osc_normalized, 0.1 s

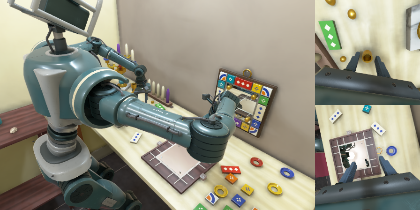R 417 -333 152, 0 42 -91, 100 0 0, 67. L 482 174 41, -1 0 -100, -87 50 0, 45. Base. Camera -180 -712 707, 57 63 -53, 75 -66 1

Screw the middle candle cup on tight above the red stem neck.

[0.000, 0.000, 0.000, 0.000, 0.000, 0.000, -0.22, 0.001, 0.001, -0.028, 0.000, 0.000, 0.000, 0.19, 0.000, 0.000, 0.000]
